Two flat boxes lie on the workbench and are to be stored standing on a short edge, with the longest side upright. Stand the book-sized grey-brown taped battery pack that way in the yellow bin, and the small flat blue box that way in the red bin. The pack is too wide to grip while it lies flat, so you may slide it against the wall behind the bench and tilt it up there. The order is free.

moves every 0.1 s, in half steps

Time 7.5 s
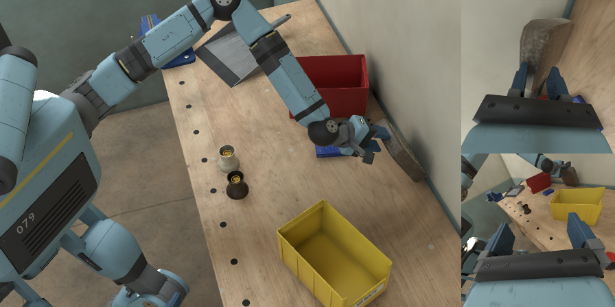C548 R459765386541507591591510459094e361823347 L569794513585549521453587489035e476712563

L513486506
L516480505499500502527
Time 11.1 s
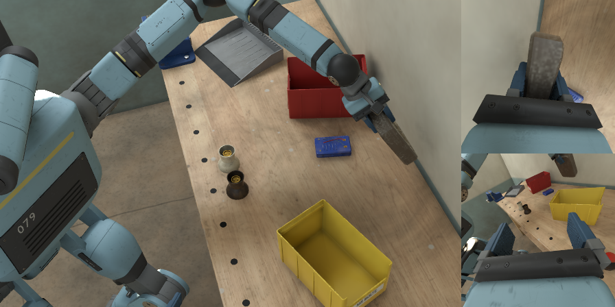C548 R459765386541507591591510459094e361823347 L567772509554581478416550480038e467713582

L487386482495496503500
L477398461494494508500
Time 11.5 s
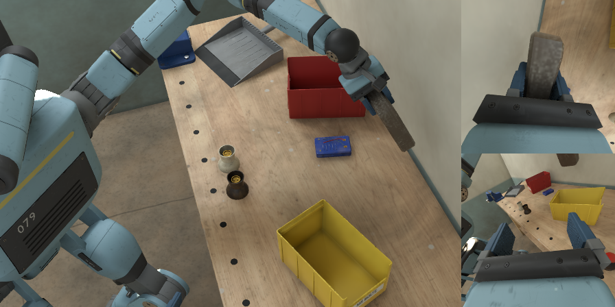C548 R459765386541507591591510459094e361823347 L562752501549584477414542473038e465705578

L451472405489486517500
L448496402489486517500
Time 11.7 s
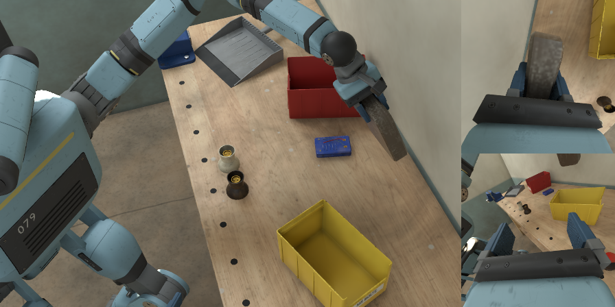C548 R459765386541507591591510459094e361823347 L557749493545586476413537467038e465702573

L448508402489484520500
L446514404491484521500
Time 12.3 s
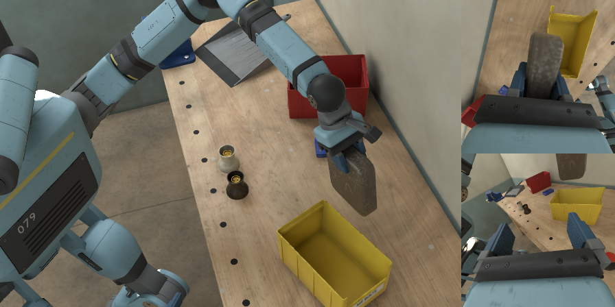C548 R459765386541507591591510459094e361823347 L538755458527592473416509447038e471696553

L450514409494488513500e517506440
L456512421497492510500e519514451
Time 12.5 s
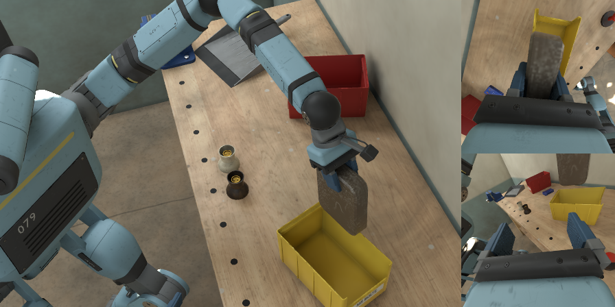C548 R459765386541507591590510459094e361823347 L534756450524593473417505444038e472697546

L466506440499496504500e516514464
L484502469499498502500
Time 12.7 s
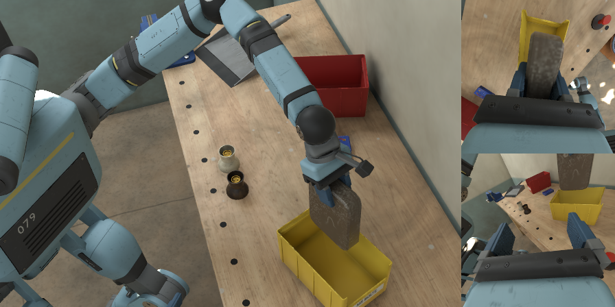C548 R459765386541507591591510459094e361823347 L529758440521594473419501441038e474699541

hold
L499494502
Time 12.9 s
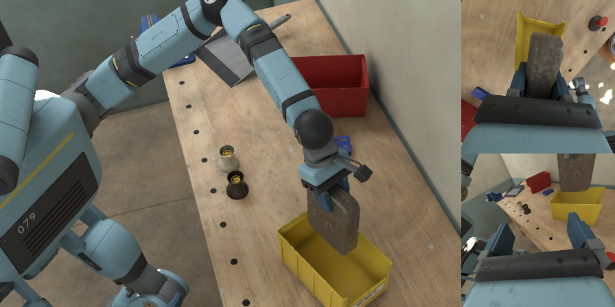C548 R459765386541507591591510459094e361823347 L528758439521594473419501441038e475699541

hold
hold
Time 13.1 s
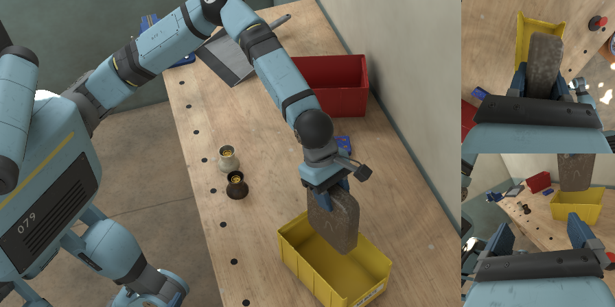C548 R459765386541507591590510459094e361823347 L528758439521594473419501441038e475699541

hold
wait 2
L499494502
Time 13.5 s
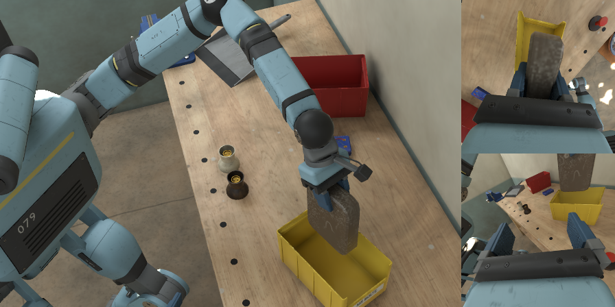C548 R459765386541507591590510459094e361823347 L528758439521594473419501441038e475699541

hold
hold
L499496502
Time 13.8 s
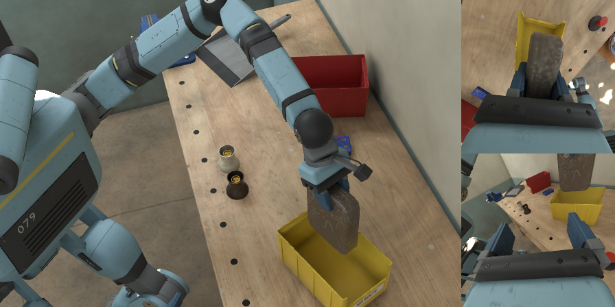C548 R459765386541507591591510459094e361823347 L528758439521594473419501441038e475699541

L499512502497500498500
L498540499494500495500
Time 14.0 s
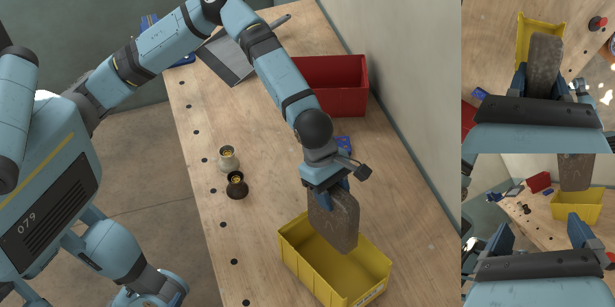C548 R459765386541507591591510459094e361823347 L528759439522593472419501441038e475699541

L500564500492500494500
L500576500494500495500
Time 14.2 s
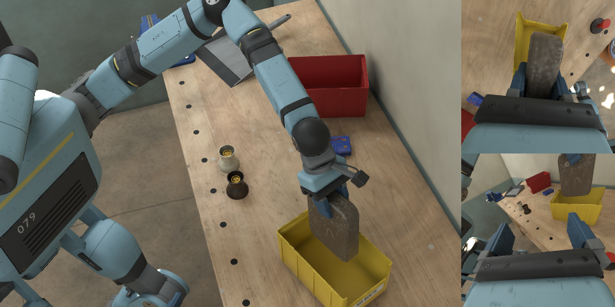C548 R459765386541507591591510459094e361823347 L528767439525592469419501441038e476701542

L500580500e515530497
L499580502
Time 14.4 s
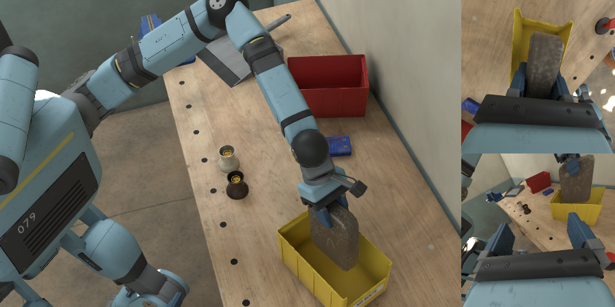C548 R459765386541507591591510459094e361823347 L529776439525591467419501441038e477704541

L499576502
L499564502
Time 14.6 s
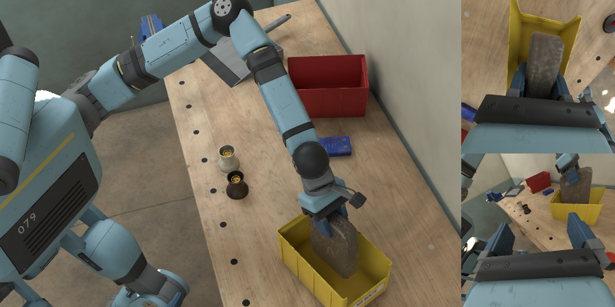C548 R459765386541507591590510459094e361823347 L529785439525591467419501441038e479707540

L497548500
L497530500
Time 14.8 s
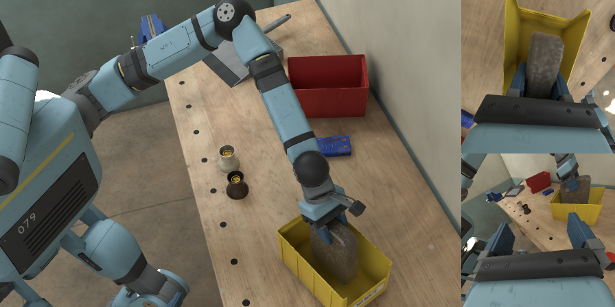C548 R459765386541507591591510459094e361823347 L529791439525591467419501441038e480709538

L497520500
L500516500498500499500
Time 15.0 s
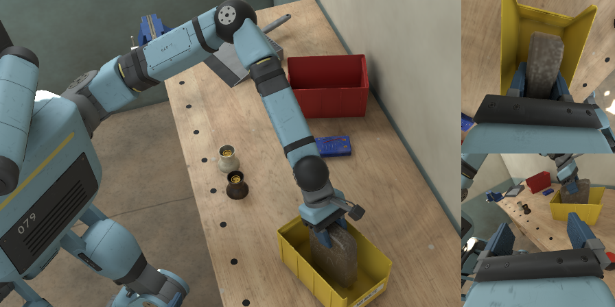C548 R459765386541507591591510459094e361823347 L529794439525591468419501441038e481710538

L499514502
hold
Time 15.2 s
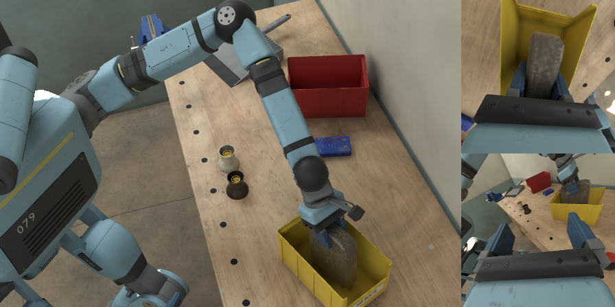C548 R459765386541507591591510459094e361823347 L528794439525591468419502441038e481710537

hold
L502500501500500500500
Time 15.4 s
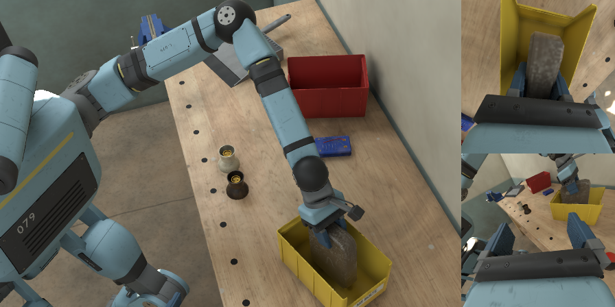C548 R459765386541507591591510459094e361823347 L528794439525591468419502441038e481710537

hold
hold
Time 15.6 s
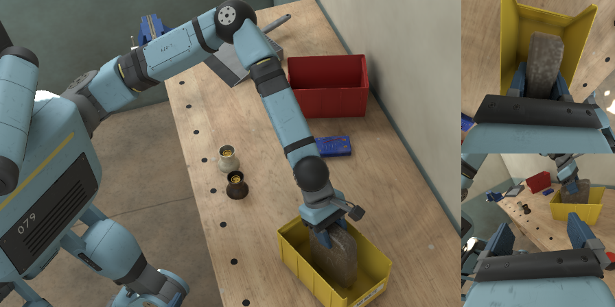C548 R459765386541507591591510459094e361823347 L529794439525591468419501441038e481710538

hold
L500496500500500500500
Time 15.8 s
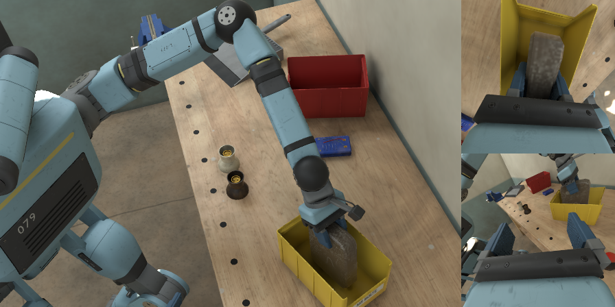C548 R459765386541507591591510459094e361823347 L529794439525591468419501441038e481710538

hold
L500496500
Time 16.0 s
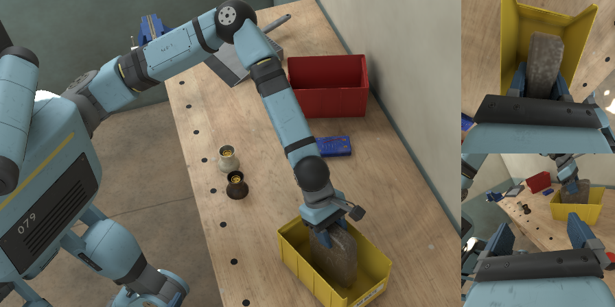C548 R459765386541507591591510459094e361823347 L529794439524592468419501441038e481710537

hold
L499496502498500499532
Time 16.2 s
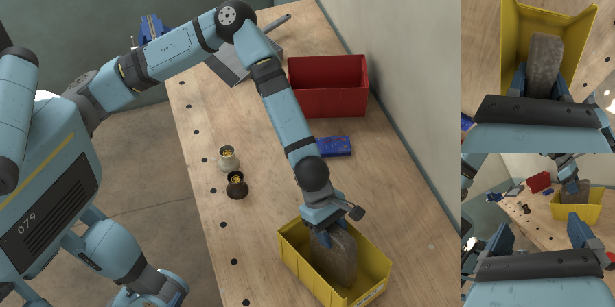C548 R459765386541507591591510459094e361823347 L529794439524592468419501441038e481710537

L500500500
hold
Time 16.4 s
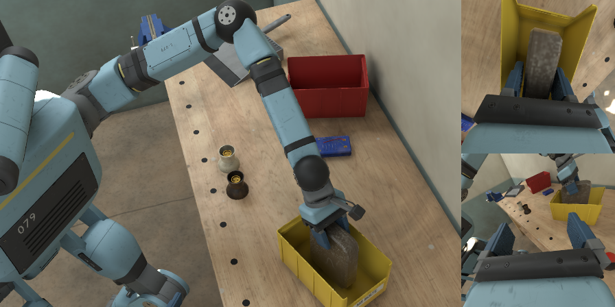C548 R459765386541507591591510459094e361823347 L529794439525591467419501441059e481710538

hold
hold
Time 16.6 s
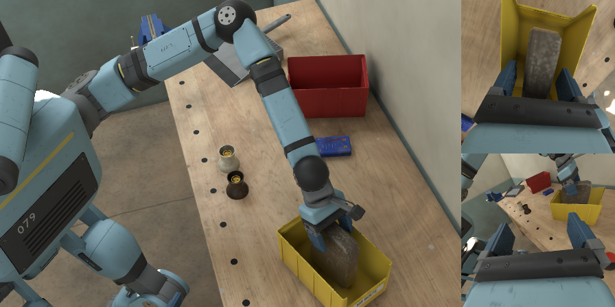C548 R459765386541507591591510459094e361823347 L529794439525591467419501441070e481710538

L500502500
L500506500
